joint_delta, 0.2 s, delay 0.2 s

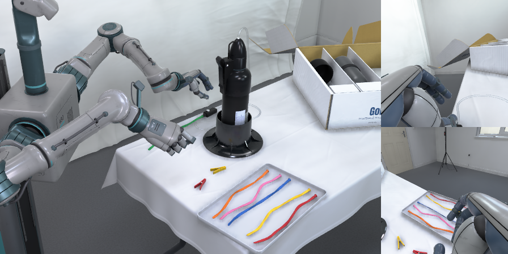R joints 152 70 57 130 69 69 -102, 492 -126 204, 22 58 -79, 94 -35 0, 23, tips 17 19 106, 17 78 106, 6 37 87, -9 32 79, -18 32 70. L joints 141 76 40 133 -10 125 -86, 514 374 97, 60 22 -77, -12 -92 -36, 27, tips 15 -27 122, 24 -68 123, 6 -69 123, -8 -31 78, -19 -33 70. Torso joints 568. Camera 693 -1348 1007, -12 85 -52, 99 14 1

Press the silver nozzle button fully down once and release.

R500500500500500500500501t500500500i500500500m500500500r500499499l500500501 L500499500500501500500511t552443468i503435478m499434487r491424534l484455529
